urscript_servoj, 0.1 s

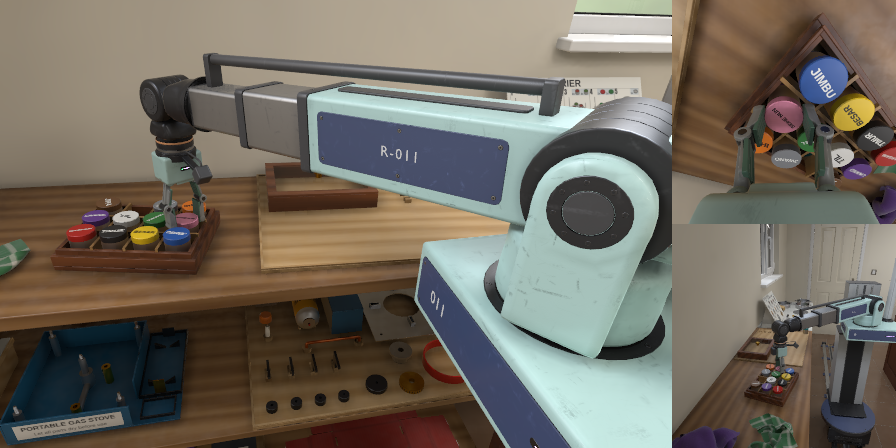R joints 53 85 99 100 0 -85 6, 450 -521 65, 0 0 -100, 86 52 0, 45. Torso joints 675. Base. Camera 369 285 487, -23 -84 -49, -97 24 4
servoj([0.9182, 1.4911, 0.099, 0.100, 0.0037, -1.4918, 0.1078])
rq_move(136)
set_torso([0.675])
set_base([0.000, 0.000, 0.0000])

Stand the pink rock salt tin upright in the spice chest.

rq_move(90)
